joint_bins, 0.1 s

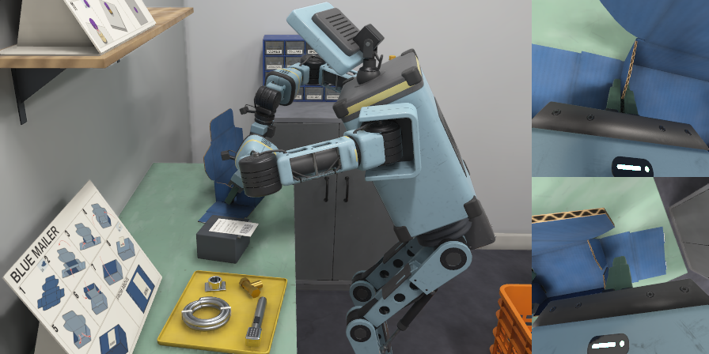R joints 131 37 -104 113 84 -80 83, 499 -154 89, 21 -4 -98, -12 -99 2, 0. L joints 109 34 -96 116 48 -77 81, 528 101 19, 51 -6 -86, -12 -99 0, 3. Torso joints 386. Base. Camera 63 1674 751, 20 -91 -37, -98 -21 0

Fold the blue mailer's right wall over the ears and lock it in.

126 141 125 129 133 129 115 1 128 128 128 128 128 128 128 1 128 128 128 128
